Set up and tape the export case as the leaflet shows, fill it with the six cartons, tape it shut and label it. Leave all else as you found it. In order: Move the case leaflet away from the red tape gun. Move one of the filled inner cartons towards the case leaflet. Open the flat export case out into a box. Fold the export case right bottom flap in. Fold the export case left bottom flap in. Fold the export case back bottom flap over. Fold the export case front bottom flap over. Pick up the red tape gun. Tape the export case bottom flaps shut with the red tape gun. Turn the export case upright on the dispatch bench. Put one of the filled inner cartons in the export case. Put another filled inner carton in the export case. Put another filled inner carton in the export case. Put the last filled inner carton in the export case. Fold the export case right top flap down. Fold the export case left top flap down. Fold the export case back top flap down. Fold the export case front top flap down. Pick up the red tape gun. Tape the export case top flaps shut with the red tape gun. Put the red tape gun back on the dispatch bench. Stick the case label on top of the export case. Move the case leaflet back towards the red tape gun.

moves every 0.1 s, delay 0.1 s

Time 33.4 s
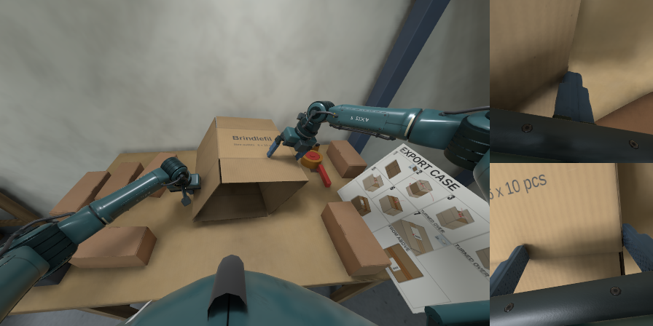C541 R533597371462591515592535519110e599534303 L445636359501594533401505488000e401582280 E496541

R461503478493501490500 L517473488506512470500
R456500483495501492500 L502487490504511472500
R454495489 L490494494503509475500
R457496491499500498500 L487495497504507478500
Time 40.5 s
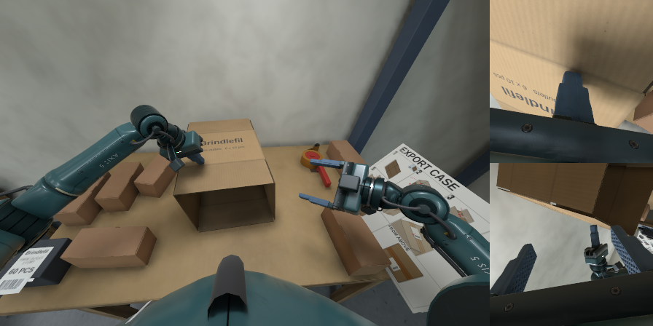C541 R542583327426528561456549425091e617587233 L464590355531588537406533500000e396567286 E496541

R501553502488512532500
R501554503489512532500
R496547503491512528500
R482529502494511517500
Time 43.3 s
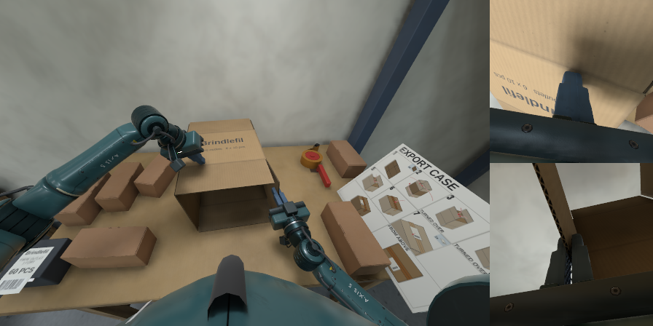C541 R526609342476499597403503476004e589609232 L464590355531587538406534500000e396568286 E496541

L491492500
L488472497497500500540
R500501501 L505459485493501488540
L528457469488501475540
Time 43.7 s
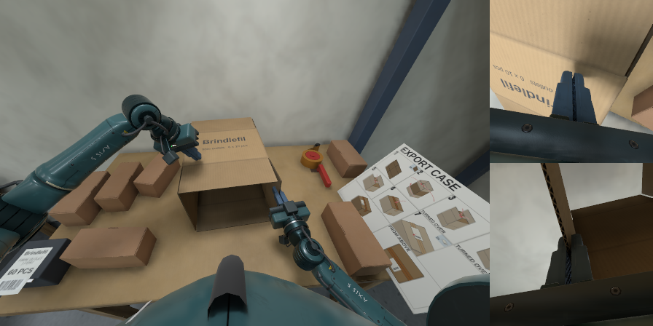C541 R527608342477499597403500477003e588610231 L462583354533588535406535499006e395565285 E496541

L539458462485501467540
L539458462483500464540e502520492
L532460464482497463540
L525463467482494462540
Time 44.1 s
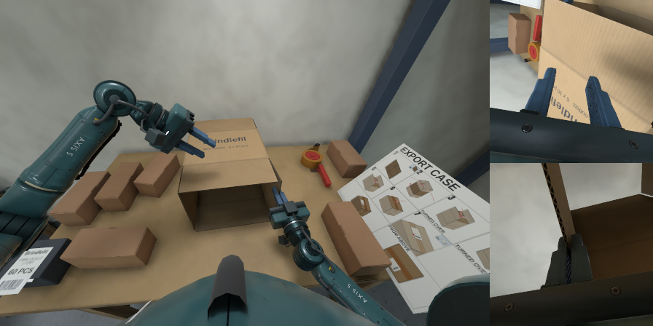C541 R527608342478499597403500478003e588610231 L478563337575564516438577484046e395570283 E496541

L516467471481490462540
L508472473479487461535
L496481479478484462500
L486491484477482464500e494539441
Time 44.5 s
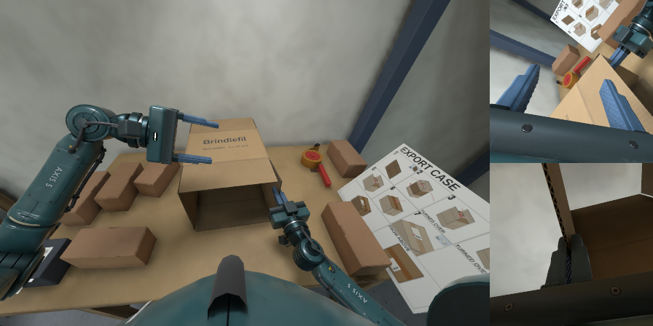C541 R527608342478499597403500478003e588610231 L482552326595522521490587452082e392584268 E496541

L476504489477480467500
L470516491477479469500
L466526494479479474500
L464533495481480478500
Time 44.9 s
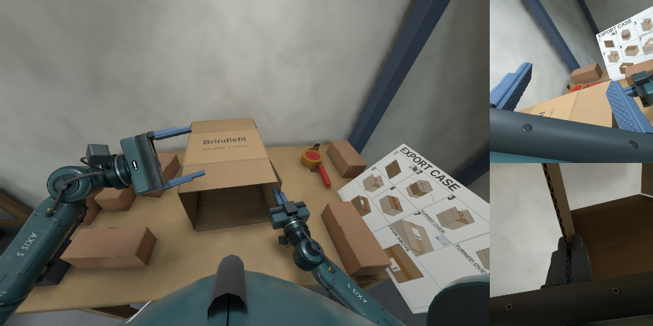C541 R527609342478499597403500478003e588610231 L470557322588492547542561433090e391596238 E496541

L465539495483482483500
L466545495483483485500
L465552494483483486500
L464559493484484488500
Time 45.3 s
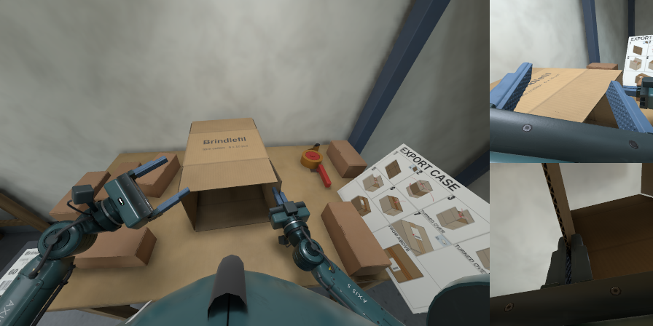C541 R527609342478499597403500478003e588610231 L457573320573488568567535434090e395599217 E496541

L465561492485485489500
L467559491486486490500
L469557491487486492500
L474553492487487493500
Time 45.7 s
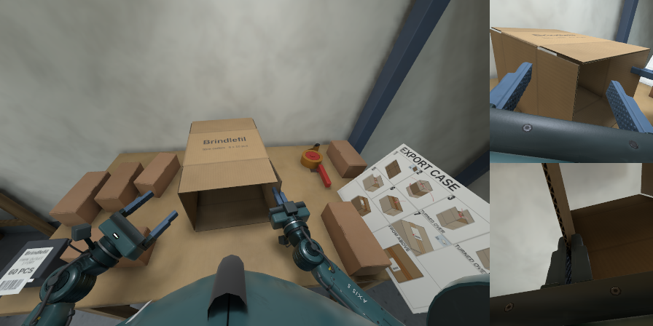C541 R527609342478499597403500478003e588610231 L443597316555495584584510446090e410601197 E496541

L497533499492488495500
L520512507497489498500
L531501511500490499500
L529499513500489500466
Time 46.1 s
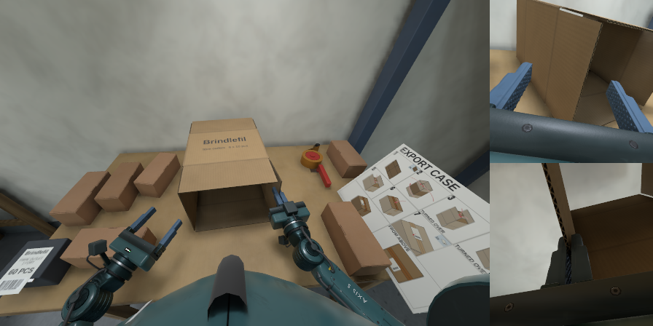C541 R527609342477499597403500477003e588610231 L444609316539500592592500461090e420602191 E496541

L519499519500487500500
L508498525500485499500e451500538
L498501528500484499500e461504544
L494504528498483500460e490510537
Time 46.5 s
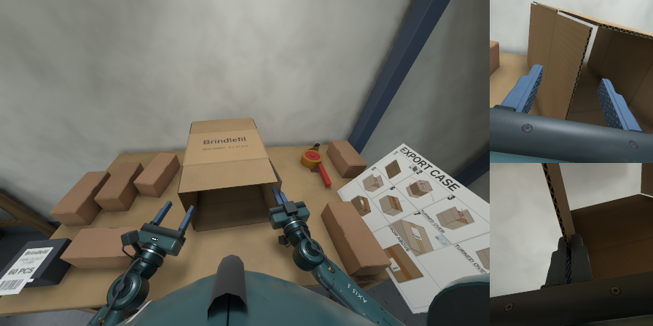C541 R527609342477499597403500477003e588610231 L451608327518499598598500482058e410605204 E496541

L496502518499487500460e509511520
L498500508499492500460e511507508
L498500502500495500460e509504501
L498499502500496500500e508504501
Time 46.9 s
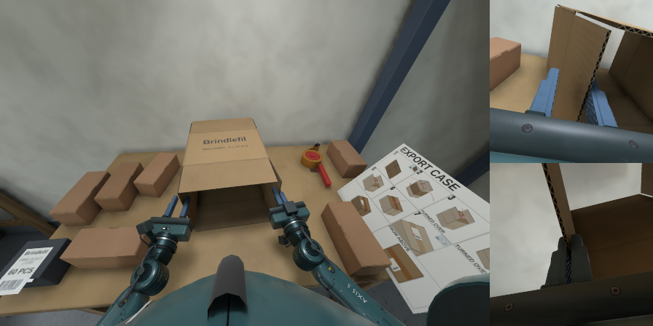C541 R527609342477499597403500477003e588610231 L450609332504500600600500496027e413608210 E496541

L498500502500495500500e509504501
L498500502500495500500e509504501
hold
hold
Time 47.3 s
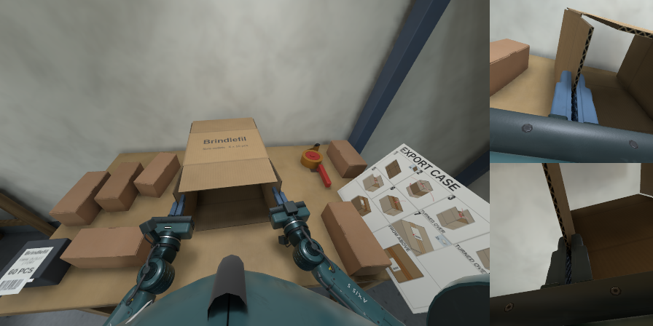C541 R527608342477499597403500477003e588610231 L449609332497500600600500503003e417610210 E496541

hold
R502500501499496499500 L493499502500514500500
R504497501499492499500 L486496503500528501500
R504493501499490499500 L484492505501534501500
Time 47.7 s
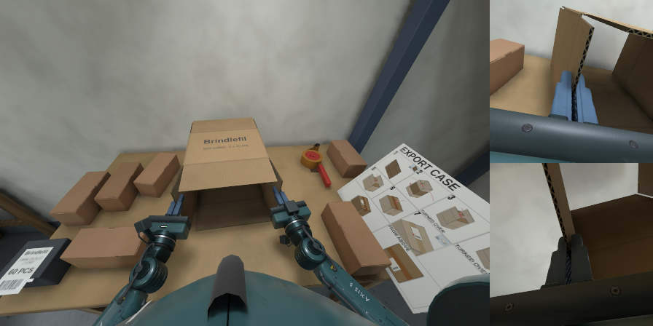C541 R527608343474500597403499474003e589609232 L446608333510500600600500490003e413608210 E496541

R503488502500490499500 L487487506501532501500
R501475510497491499500e539473538 L490473512498527500500e470483522
R498461519494491499500e546460560 L492460521495522498500e448464542
R497452524490492498500 L494453527491519497500e443448552
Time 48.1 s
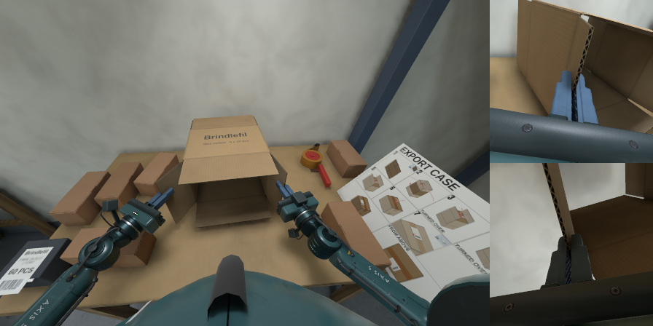C541 R529601346465504593406498465003e601602239 L439601337547504588588497453003e394598215 E496541

R496449524488492498500 L495450527489518497500
R497447521487492499500 L496448525487517496500
R497447519486491500500 L495449524486516495500
R496448517485492500500 L495452523485516493500
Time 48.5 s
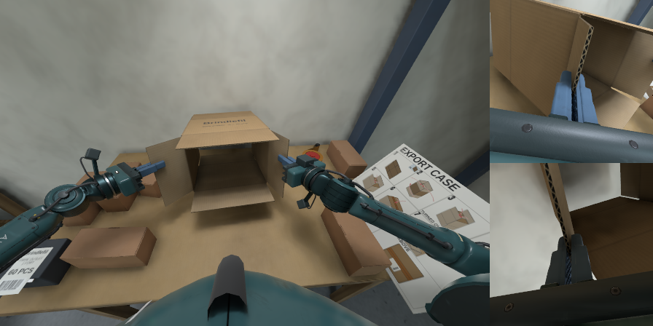C541 R530579357457527586410490458003e617575270 L435579349567519571574479436003e372571239 E496541

R497448516484492501500 L496454521485516492500
R497449513484493501500 L499455517484513491500
R496452508484496500500 L502457510484507494500
R494455503484497499500 L504459504483501496500
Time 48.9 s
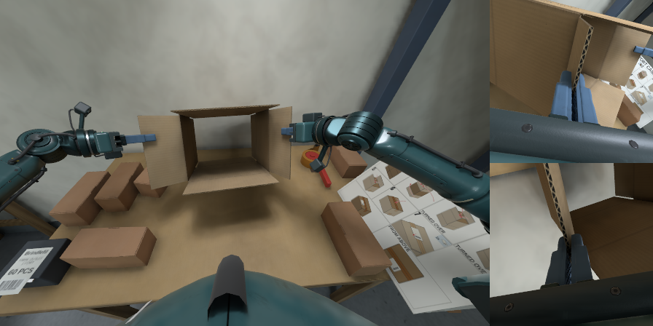C541 R530559363454549574411480459003e615558284 L432562356579529554561456434003e374564255 E496541

R493460500484498499500 L505464500483499497500
R494465497483498500500 L506468498483499497500
R495469495483498500500 L507472496483500497500
R496475493483498500500 L508476494483500497500
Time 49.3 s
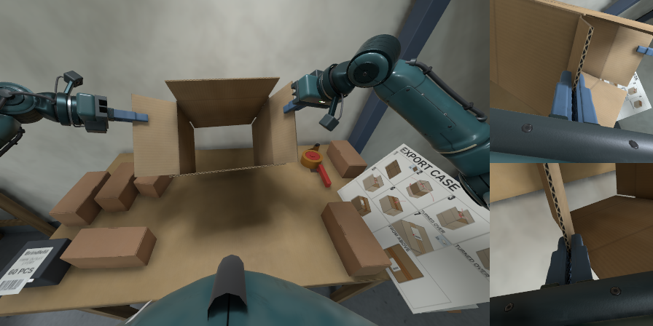C541 R530544362458569559410473467003e607546296 L433549355578542546563440450003e374555262 E496541

R496479490483498500500 L508481491483499497500
R495484487483498499500 L508485488482498499500
R495488485483499499500e485480510 L510488486482497502500e503493507
R495493484482500498500 L512491484481496505500e505486513
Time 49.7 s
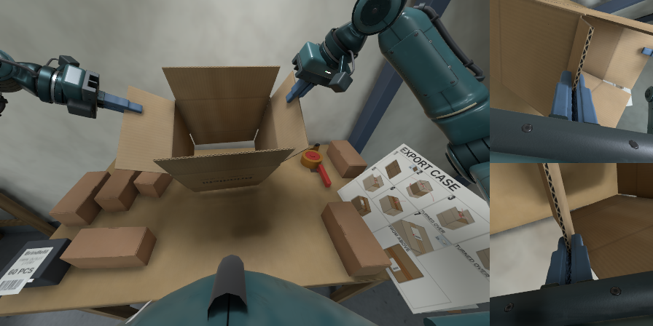C541 R529538359462583541408470475003e601539301 L434543350575554537565431468003e375550266 E496541

R496497482482500497500 L513495483481497506500e506484514
R496502482483500498500e490486505 L512499483481497506500
R496507482484499498500e496487501 L512504484482497506500
R497509483485499497500e497488500 L512506485483498507500
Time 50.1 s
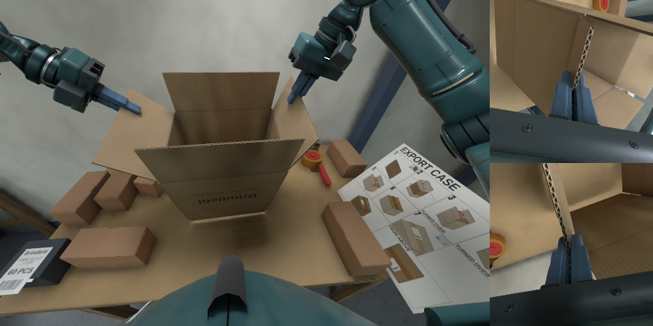C541 R529539351471594516405473486003e595530304 L437542342564574521576435494003e377542272 E496541

R497510485487500497500e497489500 L512507487486498508500
R497510487489500498500e501493498 L511508490488499509500
R498511489492499500500e503498498 L511508492490499509500
R499511492494499501500e504502498 L511509495492499509500
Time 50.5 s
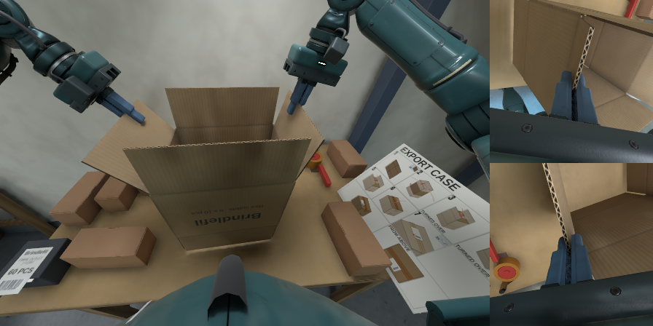C541 R529543346476597501403476491003e594527304 L440545337554584509584446505003e380540276 E496541

R498512496497499502500 L511511499495499510500
R498512499 L510510502498500510500
R498511500 L510508502499500510500
R499507499 L510505501498500510500
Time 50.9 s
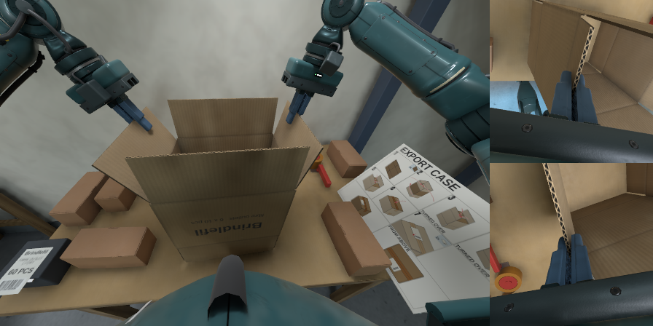C541 R529548345476597497403476492003e595528304 L443549336537593503592462508003e385536281 E496541

R499506500 L511504503499499511500e510486509
R500507501 L510504503499499509500e509485508
Le504493503
hold
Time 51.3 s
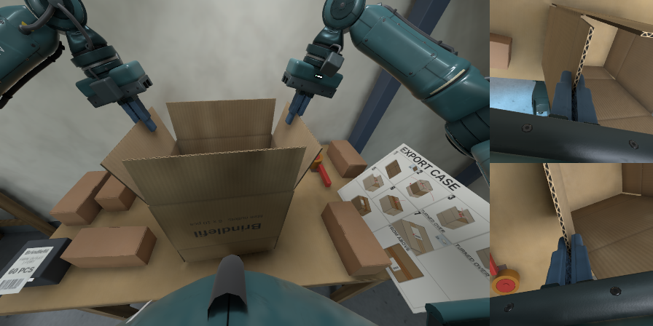C541 R529549345474597496404474492003e595529304 L445549336525597502596475509003e388532284 E496541

hold
hold
R494506498502499489500e490484503
R487505494503499478500e474466507
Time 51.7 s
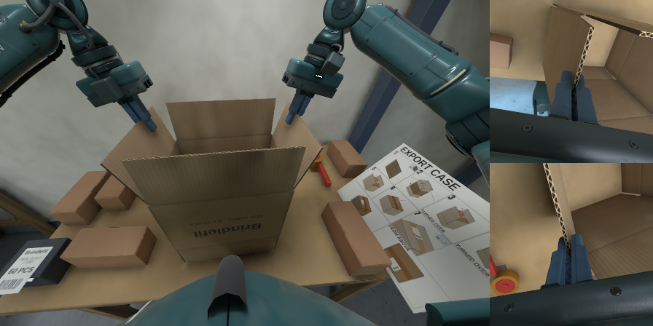C541 R528548345475597497404474492003e596529304 L445548336525597502596475509003e388530285 E496541

R483506492504499473500e465460507
R483507492504499473500e462463504
R485509492504499473500e457464502
R487512493504499475540e456469500
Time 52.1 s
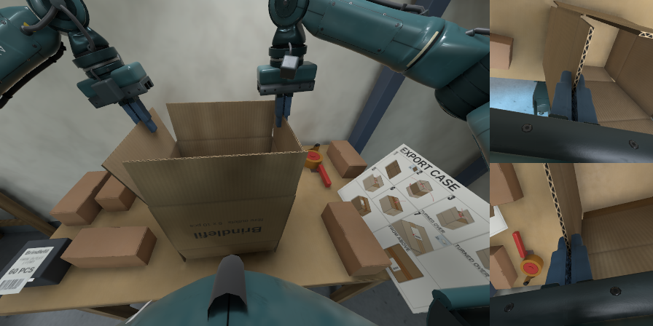C541 R520548340516599500402516492003e578510307 L445549336525597503597475508003e388531284 E496541

R491521496503498483540e471481498
R495529499503498494540e489493499
R492520499503499502540e498497499
R486508499502500506540
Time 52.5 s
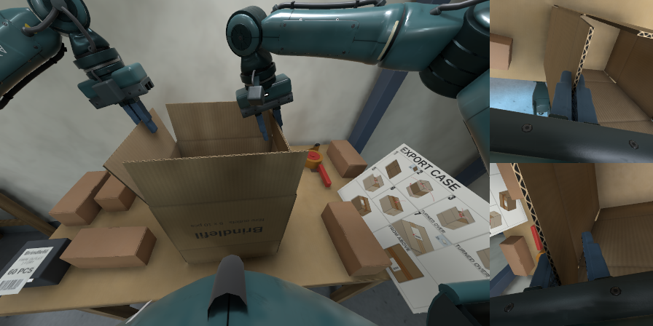C541 R517556339530595503405530491032e570505306 L445549336524597502597475509003e388531284 E496541

R482503499502499509533
R480501499502499511500
R480501498501499514500
R479501497500499517500
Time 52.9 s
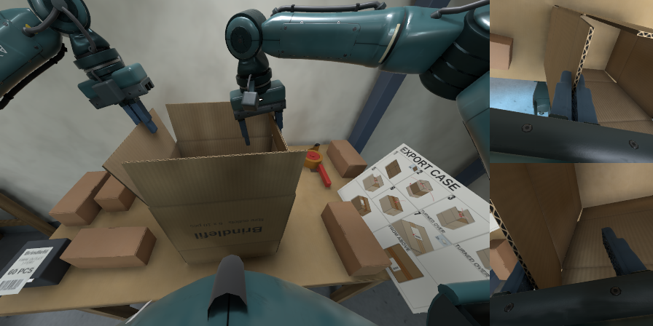C541 R511557339518598506402518491071e570506306 L444550336524597502597476508003e387531284 E496541

R479501497500499519500
R480501498500499520500
R483503498499499521500
R487507498498499522500
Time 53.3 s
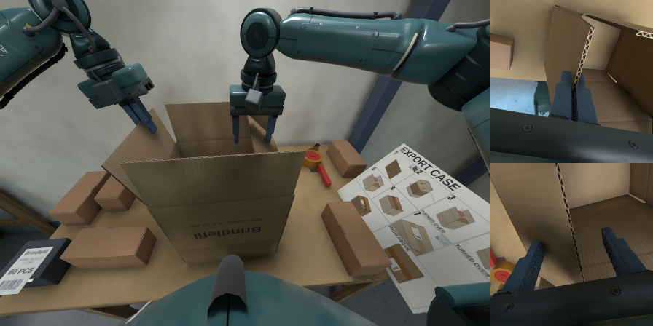C541 R503558338488599506401489490071e579512306 L444550336524597502597476508003e388531284 E496541

R491510499498498523500
R494512499498498522500
R497513499498499516500
R498513499499500509500
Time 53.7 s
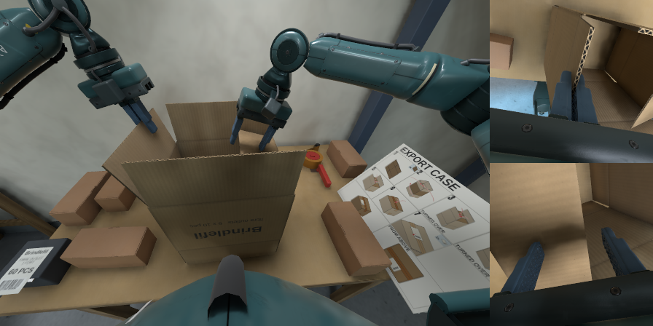C541 R501561337463593503408463488070e588520306 L445549336524597502597476509003e388531284 E496541

R498512500
R499511500499500500500
hold
hold
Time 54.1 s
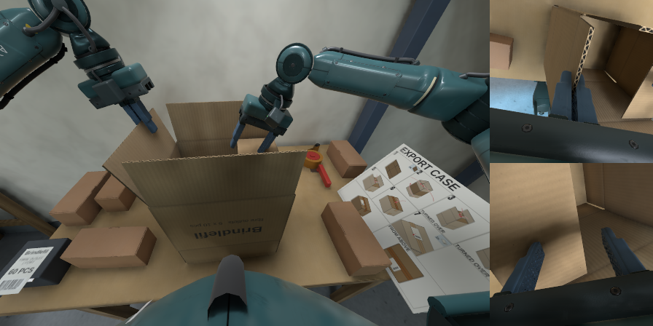C541 R500564337460591502409460488070e591523305 L445549336524597502597476509003e388531284 E496541

hold
R500507500
R499510500 L506502503501499498540
L510505503503499499540
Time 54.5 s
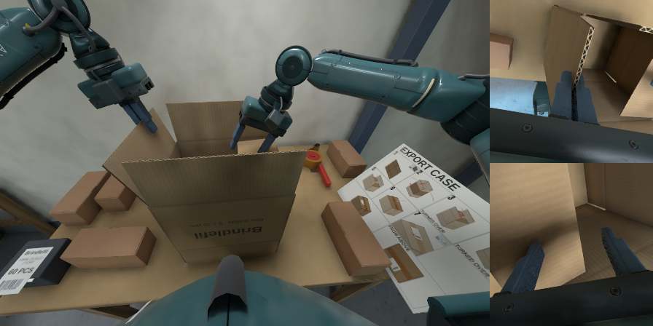C541 R500565337460591502409460488070e591524305 L445549336524597502597476509003e388531284 E496541

L516506503506500499540
R500503500 L519497502508500500540
L522486503508500501540
L528482503508500502539
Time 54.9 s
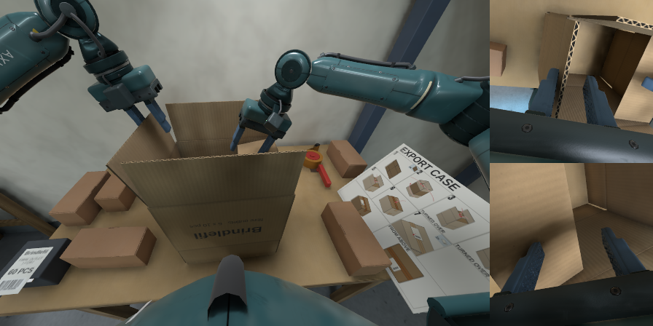C541 R500566337460591502409460488070e591524305 L450549337524597510597476507036e388531285 E496541

L534486503508500502500
L538495503508500500500
L538504503508501497500
L537511502508502491500
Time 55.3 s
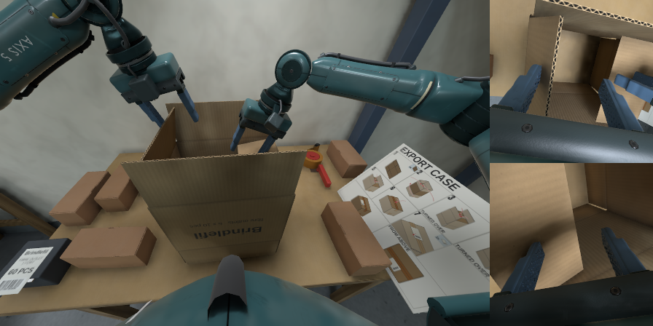C541 R500566337460591502409460488070e591524305 L464545338522595521597477504070e395527290 E496541

L534516501508503487500
L524521500506504485500
L514526500503504486500
L503528500501503491500
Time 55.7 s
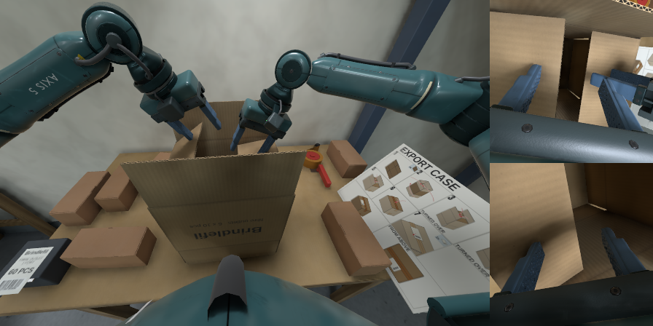C541 R500566337459591502409460488070e591525305 L476552338539587529592460497070e395534291 E496541

L496529500
L493528501499499503500
L493525501498497507500
R500503501 L495517501
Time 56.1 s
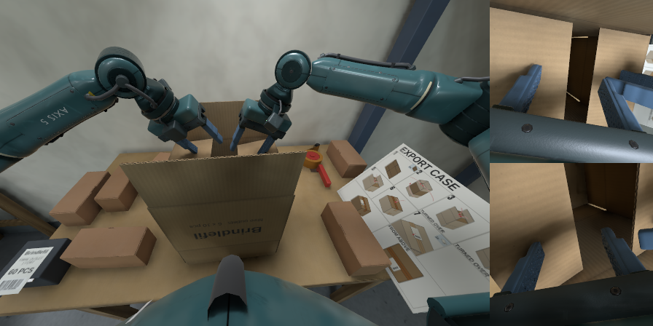C541 R500566337459591502409460488070e591525305 L476562338542586530590457496069e391541288 E496541

L496508501499499503500
hold
L496504501
R499504501500500499486 L494506500499499502487
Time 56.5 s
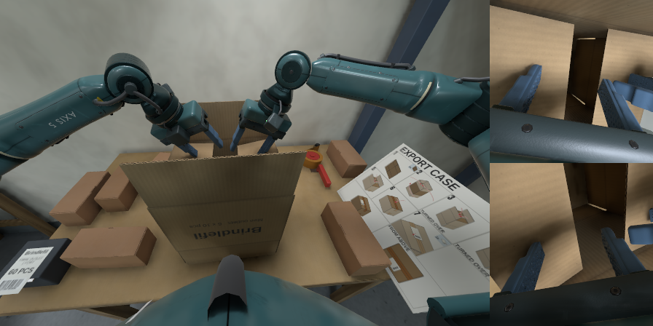C541 R500566337459591502409460488070e591525305 L476564338539587530592460497069e391542289 E496541

R499514501501502491500 L486518499498498509500
R500524501502503484500 L478530498497497517500
R504528501502503481500 L478534498497496519500
R511528502501502482500 L480531500498495518500
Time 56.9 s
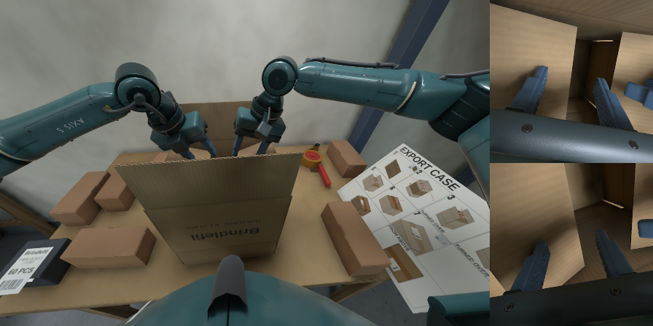C541 R501574337476597505403477491055e585522308 L470573337522593529597477500056e393541289 E496541

R516526502501501482500 L481526501498494518500
R517523502501501482500 L480522501498494518500
R515516502501501488500 L481515500498496512500
R512510502 L484509500499498505500
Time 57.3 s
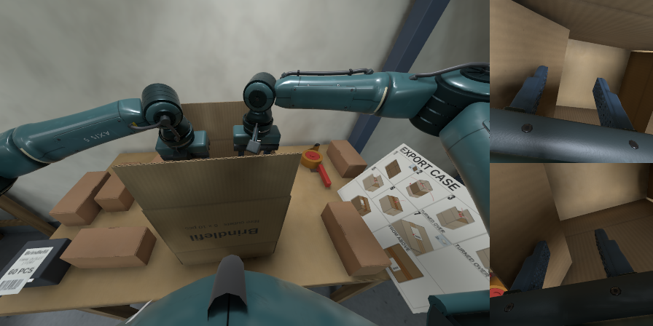C541 R506581337498600507400498491056e579522309 L464581337501596528600498507056e396541292 E496541

R507505501 L491503500
R499500501500500501500 L500498500500500500500
R487489500499500510500 L512486501501502491500
R479476499498499520500e516502495 L520473501501505482500
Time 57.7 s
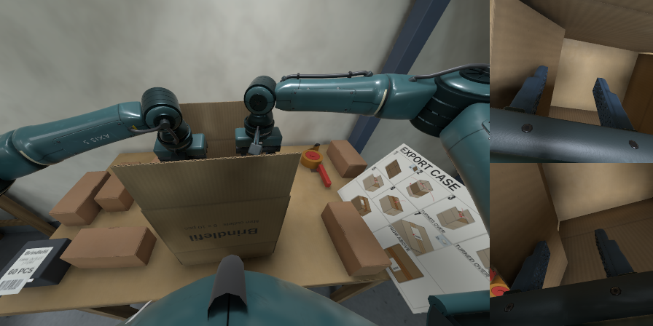C541 R506582337497600507400498491056e580522309 L464582337501596528600497507056e395541291 E496541

R481464498498499525500e523502492 L519463500502507477500
R487456499498498525500e526502490 L514456499502507477500
R498449500499499516500 L502449499501504485500
R505444498501498506460 L493443499499500493460
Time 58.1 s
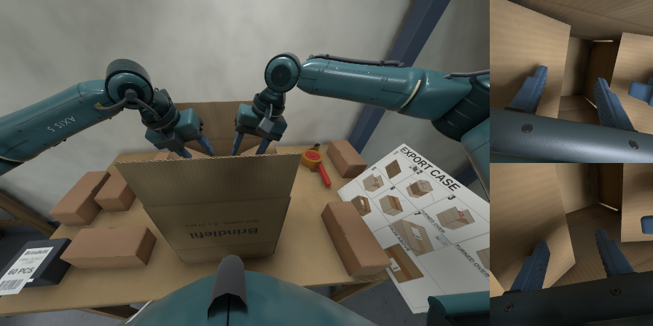C541 R500566337464593503407465490056e588523306 L470566337533590529594466498056e390542287 E496541

R505447482505489502460 L494441499493490494460
R501454465509478502460 L498441499487479491460e510468506
R499457456511473503460 L502441500484474489460
R498458454512472503500 L503443502483473489465
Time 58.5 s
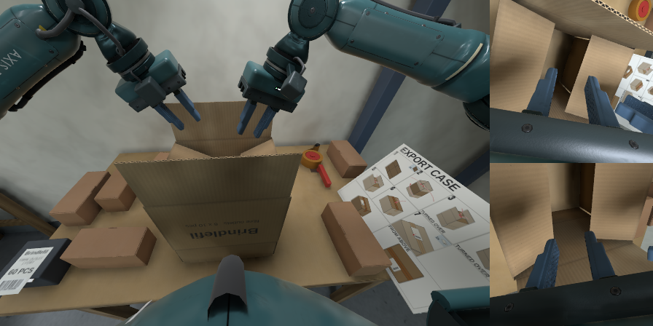C541 R501545327460591504413463468028e592517303 L468541337538589525588457521030e392531288 E496541

R497456452512471503500e505484491 L505451509482473489500
R497455449513468503500e501481491 L508458517482473489500
R496459450514467503500 L512470527482474490500
R494466454514468504500 L515479536482474491500
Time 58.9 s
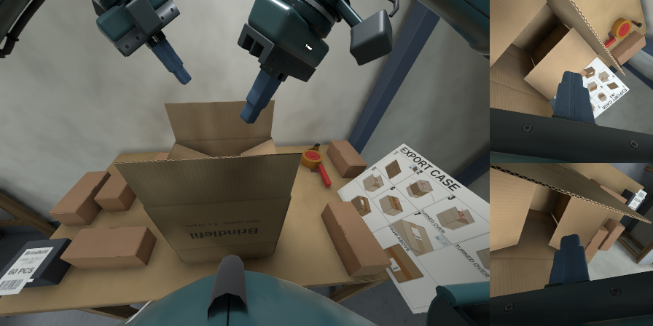C541 R500526307454589502438469428000e594510299 L471521341544588517564456562000e400519292 E496541

R493479464512472503500 L517491543482474492500
R492490473510477503500 L519499547483475492500
R490501480509479503500 L518508544483476493500
R488511486509481503500 L515517537483476493500
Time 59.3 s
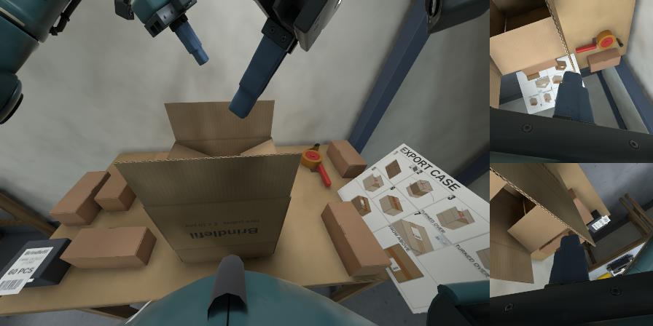C541 R497519292450586499471482406000e591507299 L479518359549587510532472591000e418512298 E496541

R484526491510480503500 L510530526482476493500
R478542495512477504500e492524514 L505543513482476494500
R480548499511480503500e495525512 L501548504486481496500
R490544501 L499544499493491498500
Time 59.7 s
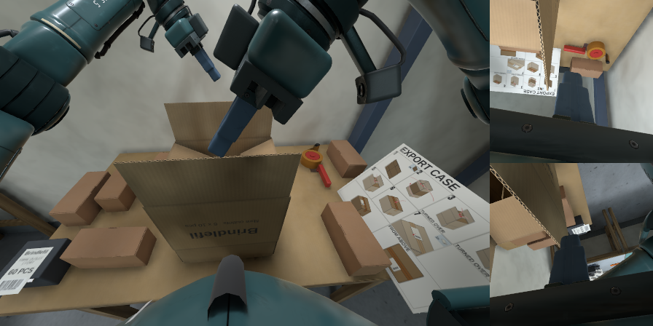C541 R490532289446584496503497400000e588513303 L483531367553584505497496600000e427516302 E496541

R498534504501497500500 L500534494498498499500
R501527508 L502526490
R500517514 L502516486
R499504521 L501505480
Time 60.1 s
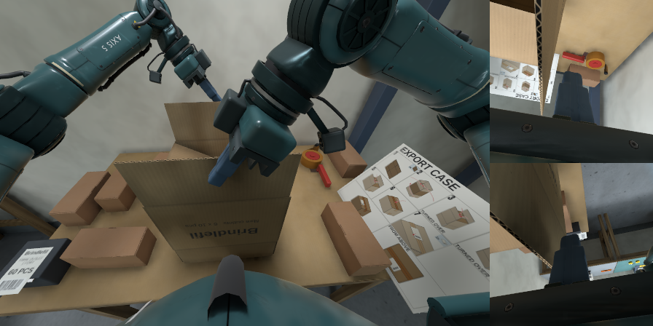C541 R488545291446584495509500400000e588522306 L483545365554584505492500600000e418526302 E496541

R498497526 L501498473
R498498529 L502498470
R497503532 L503503468
R497508533 L504509468
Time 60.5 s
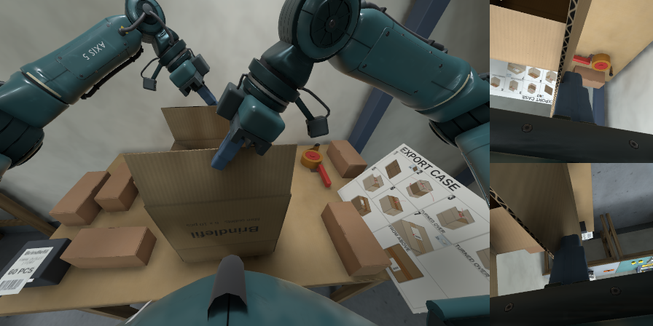C541 R488545302446584494509499400000e588525307 L483545354554584506492499600000e410529299 E496541

R498514532e499509502 L504514468
R498518531e501509501 L503518468498501499500
R498522528 L503523471
R499526523 L503527477
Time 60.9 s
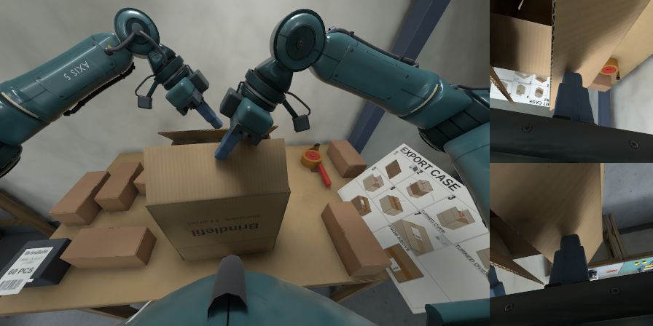C541 R486551314446584494509499400000e587529308 L484551342555584506491499600000e401533295 E496541

R499528518 L502528483
R500528514 L501527488
R500525510 L501525492
R501520506 L501521495
